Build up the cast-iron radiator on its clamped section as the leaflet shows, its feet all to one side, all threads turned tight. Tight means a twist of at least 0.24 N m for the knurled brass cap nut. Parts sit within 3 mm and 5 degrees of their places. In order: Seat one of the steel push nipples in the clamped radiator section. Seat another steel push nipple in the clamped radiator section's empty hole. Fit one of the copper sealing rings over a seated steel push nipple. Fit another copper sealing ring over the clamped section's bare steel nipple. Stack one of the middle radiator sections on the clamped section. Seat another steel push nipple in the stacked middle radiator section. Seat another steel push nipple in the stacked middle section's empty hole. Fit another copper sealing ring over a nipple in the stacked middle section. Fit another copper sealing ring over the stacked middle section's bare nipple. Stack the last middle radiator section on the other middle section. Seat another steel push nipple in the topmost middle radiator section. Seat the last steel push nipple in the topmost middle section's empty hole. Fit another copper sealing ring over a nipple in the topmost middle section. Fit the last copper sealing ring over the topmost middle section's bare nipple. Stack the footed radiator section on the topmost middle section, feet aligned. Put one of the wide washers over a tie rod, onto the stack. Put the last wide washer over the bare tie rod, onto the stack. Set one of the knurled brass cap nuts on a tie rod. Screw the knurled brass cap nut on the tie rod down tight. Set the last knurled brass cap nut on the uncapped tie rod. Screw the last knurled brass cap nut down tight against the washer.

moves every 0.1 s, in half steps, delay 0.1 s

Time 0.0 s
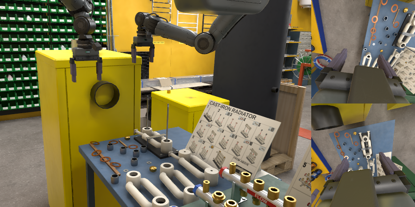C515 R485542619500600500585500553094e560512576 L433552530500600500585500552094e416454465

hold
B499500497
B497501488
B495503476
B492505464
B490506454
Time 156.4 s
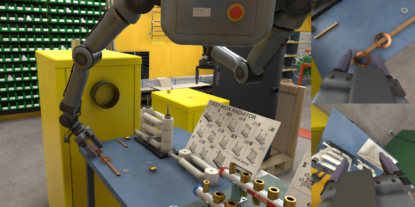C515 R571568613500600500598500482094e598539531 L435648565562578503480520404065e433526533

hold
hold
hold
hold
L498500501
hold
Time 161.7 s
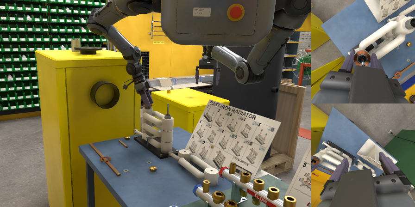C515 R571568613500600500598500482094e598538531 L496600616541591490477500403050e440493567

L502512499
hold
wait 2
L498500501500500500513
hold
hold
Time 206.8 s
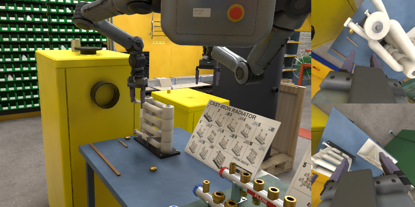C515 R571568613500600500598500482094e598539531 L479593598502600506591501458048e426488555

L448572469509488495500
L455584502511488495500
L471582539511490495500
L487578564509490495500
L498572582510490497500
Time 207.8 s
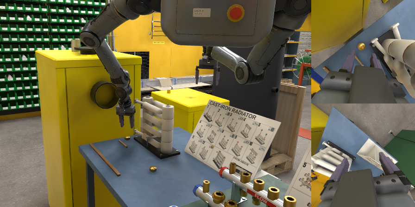C515 R571568613500600500598500482094e598539531 L465633616506597523597500475048e437507558

L500528515
L502510506502500499500
L501500504
hold
hold
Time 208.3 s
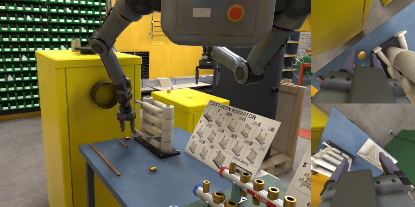C515 R571568613500600500598500482094e598539531 L466640620507597525597499476048e444513560

L502516506500506500500
L502532508501512502500
L504538505502510501500
L504534501502506499500
L505530503
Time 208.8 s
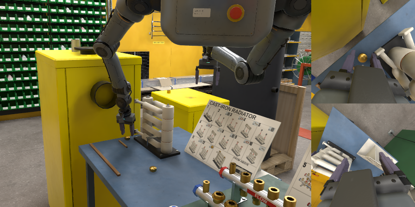C515 R571568613500600500598500482094e598539531 L466646621508596525595500469048e448517560

L502522499
L498512501
L498512501501500504460
L498512499501498504460
L498512499501498504460
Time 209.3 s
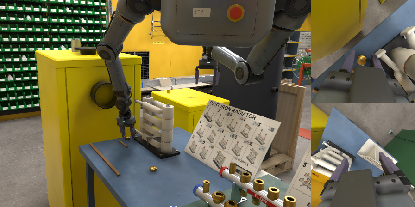C515 R571568613500600500598500482094e598539531 L466649621510596525595498468048e452520560

hold
L492512502500498508460
L487512504
L497508497501500504500
hold
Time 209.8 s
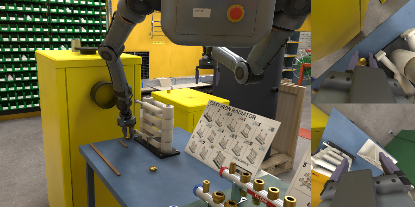C515 R571568613500600500598500482094e598539531 L467650622509596525595499469028e453521560

hold
hold
L499500498500500500500
hold
hold
hold
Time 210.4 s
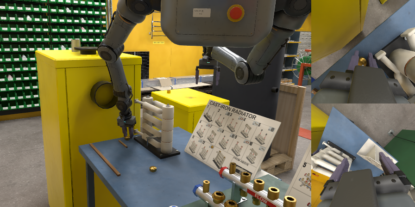C515 R571568613500600500598500482094e598539531 L466650622509596525595500469027e453521560

L500500500500500500521
hold
hold
hold
hold
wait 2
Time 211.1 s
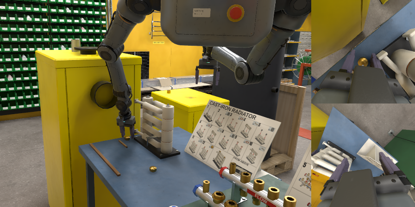C515 R571568613500600500598500482094e598539531 L465650622508596526595500469048e453521560

hold
L499488475498500501500
L492474457
L490466457503500497500
L489464476509498495500
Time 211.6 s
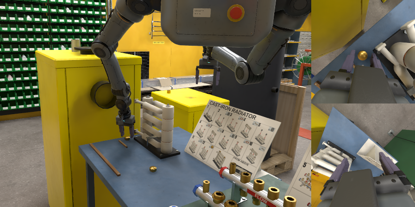C515 R571568613500600500598500482094e598539531 L464646616507596525595501469048e446518558

L501470496515494494500
L508476512521492492500
L510478520523492492500
L506482521521492494500
L504500513515496496500
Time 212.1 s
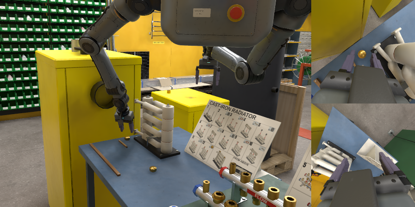C515 R571568613500600500598500482094e598539531 L465638618511590542597500475048e435513552

L504516507510498497500
L503514503
L502506501
hold
hold
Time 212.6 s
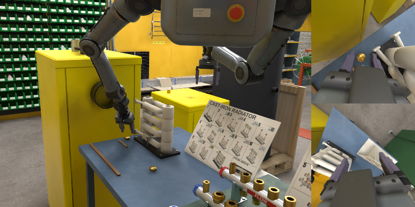C515 R571568613500600500598500482094e598539531 L466640619511587548597500477048e436516551

hold
L498516501502500499500
L497532503e524522506
L500534500502500499500
L501528502
L498524499
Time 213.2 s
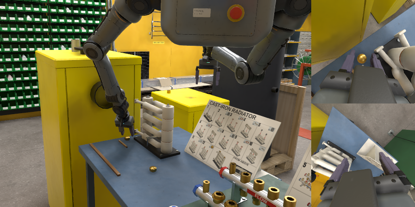C515 R571568613500600500598500482094e598539531 L466645620512586549597500477048e440520551

L498520501
hold
L500504500
L502502501500500500460
L502502501500500500460
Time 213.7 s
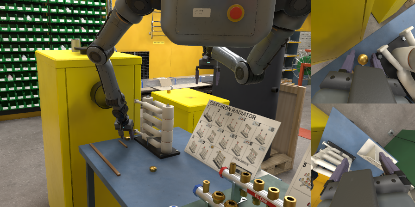C515 R571568613500600500598500482094e598539531 L465650620512586549597500477048e443523551

L502502501500500500460
L501502502500500500460
L500500500500500500468
hold
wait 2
L495470497
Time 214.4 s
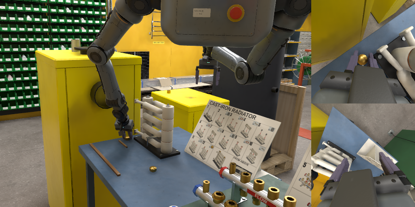C515 R571568613500600500598500482094e598539531 L465650620512586549597499477031e443523551

L490438494
L472418489
L467410480500502500500e428422481
L475404476500508500500e431416476
L488402480500514500500
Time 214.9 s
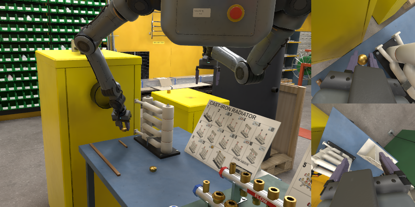C515 R571568613500600500598500482094e598539531 L461633617512586549597500476031e429509548

L511408489500524500500
L532414497500534500500
L544420500499536498500
L544422502499536498500
L544424502498536501500
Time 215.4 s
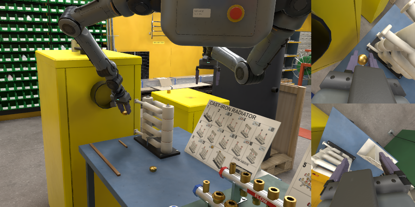C515 R571568613500600500598500482094e598539531 L465608614523586545589500454031e418493541

L546424502498538501500
L546424500500538500500
L544424500500536500500
L544424500499536498500e500476508
L544422500499536498500e500472508
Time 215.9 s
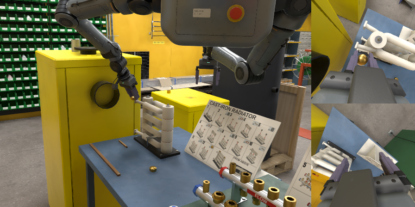C515 R571568613500600500598500482094e598539531 L477587614537587534568500426031e415485539

L542424501500536500500
L543426498498536501500
L542436501498534501500
L537452504500528500500
L534490511499520498500
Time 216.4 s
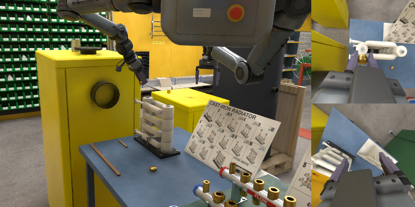C515 R571568613500600500598500482094e598539531 L489567614546587519539500408031e416479543

L530526517500512500500
L523548514500506500500
L513550511
L506532507
hold
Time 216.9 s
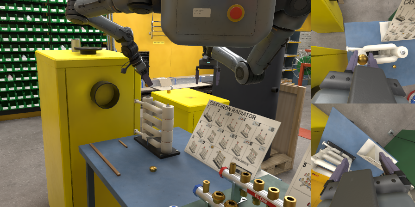C515 R571568613500600500598500482094e598539531 L496573617548587514529499404031e422483551

hold
hold
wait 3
L498518499
L496536499502502499500
L498538501
